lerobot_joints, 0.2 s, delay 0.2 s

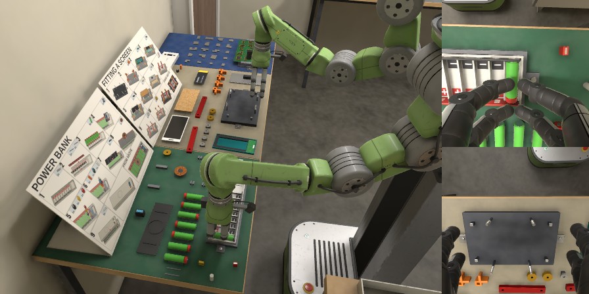R joints 21 -18 65 67 114 154 4, 447 -334 138, 0 0 -100, 0 100 0, 126, tips 18 -74 147, 18 74 147, -18 74 147, -18 -74 147. L joints 12 -7 52 56 135 127 31, 505 290 54, 0 0 -100, 2 100 0, 2, tips 19 9 145, 18 -9 145, -18 -9 146, -18 8 145. Torso joints 755. Base. Camera 432 826 899, 10 -71 -69, -99 -15 1
{"right_j1.pos": 20.5, "right_j2.pos": -17.5, "right_j3.pos": 65.4, "right_j4.pos": 67.4, "right_j5.pos": 114.4, "right_j6.pos": 154.4, "right_j7.pos": 3.8, "right_grip.pos": 100, "right_thumb_x.pos": 18.4, "right_thumb_y.pos": -73.8, "right_thumb_z.pos": 146.7, "right_index_x.pos": 18.4, "right_index_y.pos": 73.7, "right_index_z.pos": 146.7, "right_middle_x.pos": -18.4, "right_middle_y.pos": 73.7, "right_middle_z.pos": 146.7, "right_ring_x.pos": -18.4, "right_ring_y.pos": -73.7, "right_ring_z.pos": 146.7, "left_j1.pos": 12.3, "left_j2.pos": -6.5, "left_j3.pos": 52.0, "left_j4.pos": 56.2, "left_j5.pos": 134.9, "left_j6.pos": 127.1, "left_j7.pos": 31.2, "left_grip.pos": 2, "left_thumb_x.pos": 18.5, "left_thumb_y.pos": 9.5, "left_thumb_z.pos": 145.4, "left_index_x.pos": 18.4, "left_index_y.pos": -8.6, "left_index_z.pos": 145.5, "left_middle_x.pos": -18.4, "left_middle_y.pos": -9.0, "left_middle_z.pos": 145.5, "left_ring_x.pos": -18.4, "left_ring_y.pos": 7.5, "left_ring_z.pos": 145.5, "t1.pos": 755.2, "forward.pos": 0.0, "left.pos": 0.0, "turn_left.pos": 0.0}

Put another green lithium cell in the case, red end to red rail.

{"right_j1.pos": 20.6, "right_j2.pos": -17.5, "right_j3.pos": 65.2, "right_j4.pos": 67.4, "right_j5.pos": 114.4, "right_j6.pos": 154.4, "right_j7.pos": 3.9, "right_grip.pos": 100, "right_thumb_x.pos": 18.4, "right_thumb_y.pos": -73.8, "right_thumb_z.pos": 146.7, "right_index_x.pos": 18.4, "right_index_y.pos": 73.6, "right_index_z.pos": 146.7, "right_middle_x.pos": -18.4, "right_middle_y.pos": 73.6, "right_middle_z.pos": 146.7, "right_ring_x.pos": -18.4, "right_ring_y.pos": -73.6, "right_ring_z.pos": 146.7, "left_j1.pos": 16.2, "left_j2.pos": 16.8, "left_j3.pos": 38.5, "left_j4.pos": 41.1, "left_j5.pos": 139.6, "left_j6.pos": 119.0, "left_j7.pos": 32.0, "left_grip.pos": 16, "left_thumb_x.pos": 18.5, "left_thumb_y.pos": 17.9, "left_thumb_z.pos": 146.5, "left_index_x.pos": 18.4, "left_index_y.pos": -17.8, "left_index_z.pos": 146.7, "left_middle_x.pos": -18.4, "left_middle_y.pos": -17.6, "left_middle_z.pos": 146.8, "left_ring_x.pos": -18.4, "left_ring_y.pos": 17.6, "left_ring_z.pos": 146.2, "t1.pos": 755.5, "forward.pos": -0.1, "left.pos": -0.2, "turn_left.pos": 0.0}
